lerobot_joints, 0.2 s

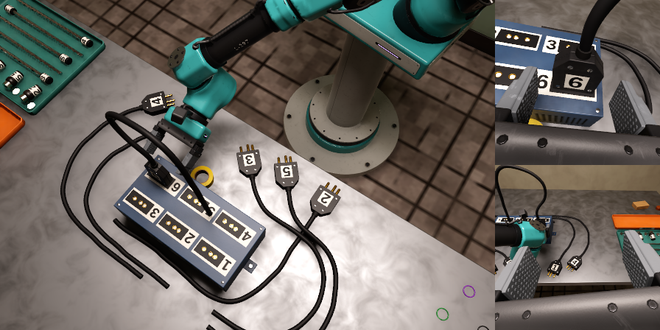R joints -19 -4 128 41 -25 113, 512 -227 406, 97 13 -22, 17 -96 20, 94. L joints -22 63 72 59 -43 121, 841 -6 109, 93 15 -34, 16 -99 0, 82. Camera 969 394 907, -27 -30 -91, -70 71 -3
{"right_j1.pos": -19.0, "right_j2.pos": -4.2, "right_j3.pos": 128.4, "right_j4.pos": 41.1, "right_j5.pos": -24.7, "right_j6.pos": 113.2, "right_grip.pos": 100, "left_j1.pos": -22.2, "left_j2.pos": 62.9, "left_j3.pos": 72.1, "left_j4.pos": 58.8, "left_j5.pos": -43.4, "left_j6.pos": 120.7, "left_grip.pos": 87}

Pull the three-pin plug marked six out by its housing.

{"right_j1.pos": -19.0, "right_j2.pos": -4.2, "right_j3.pos": 128.4, "right_j4.pos": 41.0, "right_j5.pos": -24.7, "right_j6.pos": 113.2, "right_grip.pos": 100, "left_j1.pos": -21.0, "left_j2.pos": 65.0, "left_j3.pos": 67.9, "left_j4.pos": 59.5, "left_j5.pos": -41.5, "left_j6.pos": 118.6, "left_grip.pos": 76}
